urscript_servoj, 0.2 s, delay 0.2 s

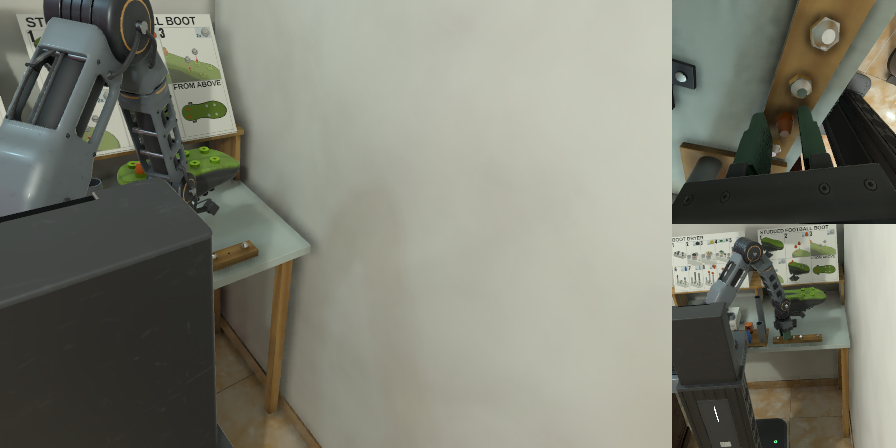R joints 52 38 126 0 16 10, 274 -278 40, 0 0 -100, -88 -47 0, 28. Torso joints 555. Base. Camera -442 12 689, 57 -60 -57, -65 -75 14
servoj([0.9153, 0.6707, 2.1916, -0.0033, 0.2771, 0.1744])
rq_move(178)
set_torso([0.555])
set_base([0.000, 0.000, 0.0000])

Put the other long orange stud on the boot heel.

servoj([0.9160, 0.6964, 2.1839, -0.0036, 0.2582, 0.1740])
rq_move(229)
set_base([0.000, 0.000, 0.0003])
